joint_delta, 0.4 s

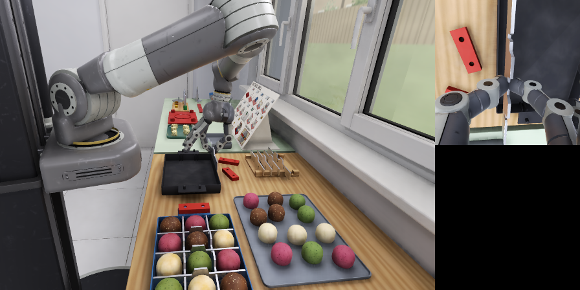R joints 44 63 82 123 -89 85 -118, 448 132 106, -12 0 -99, -95 28 11, 0, tips 0 -10 175, 30 99 175, 0 10 178, -30 99 175. Torso joints 680. Base. Camera 84 -659 462, 40 84 -37, 91 -42 5

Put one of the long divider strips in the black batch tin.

R516495551637501474640500t500528484i500500500m500458472r500500500
